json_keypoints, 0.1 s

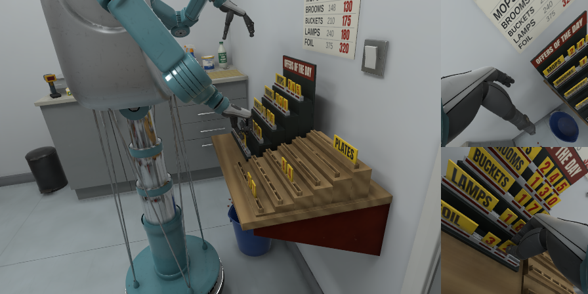R 369 -76 69, 11 0 -99, 99 -11 11, 0, tips 15 38 124, 17 52 126, 6 44 66. L 432 221 398, 0 0 -100, -100 0 0, 96, tips 15 12 123, 21 -106 124, 4 -106 125. Base. Camera 164 -1015 479, 11 90 -42, 98 -16 -9
{"right": {"points": [356.0, -75.7, 188.7, 359.5, -74.9, 68.3, 379.3, -77.2, 70.5], "thumb": [15.2, 37.9, 124.5], "index": [16.6, 52.5, 125.9], "middle": [6.4, 43.7, 65.7]}, "left": {"points": [432.4, 220.6, 517.8, 374.3, 220.6, 397.8, 490.3, 220.6, 397.8], "thumb": [15.2, 12.0, 123.1], "index": [21.2, -105.7, 124.2], "middle": [4.1, -106.2, 125.3]}, "base": [0.0, 0.0, 0.000]}

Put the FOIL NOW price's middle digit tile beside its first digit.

{"right": {"points": [356.0, -75.9, 178.2, 359.4, -75.1, 57.9, 379.2, -77.3, 60.1], "thumb": [16.1, 44.5, 122.5], "index": [17.4, 46.8, 124.0], "middle": [6.4, 43.7, 65.6]}, "left": {"points": [432.4, 220.6, 517.8, 374.4, 220.6, 397.8, 490.4, 220.6, 397.8]}}
